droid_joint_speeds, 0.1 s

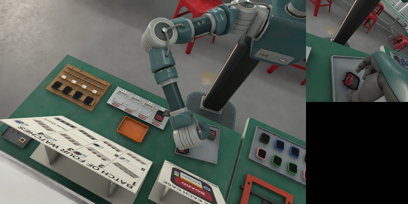R joints 97 50 -117 91 -51 83 62, 440 -199 26, 0 0 -100, -85 53 0, 29, tips 15 16 124, 14 77 126, 6 43 74, -10 41 66, -21 39 60. Torso joints 627. Base. Camera 793 -331 827, -48 -6 -87, -29 95 9

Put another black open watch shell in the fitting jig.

[-0.05, -0.02, -0.01, -0.02, -0.02, -0.05, -0.02, 0.70, 0.000, 0.000, 0.000, 0.000, 0.000, 0.000, 0.000, 0.000, 0.000, 0.000, 0.000, 0.000, 0.000, 0.000, 0.000, 0.000, 0.000, 0.000, 0.00]
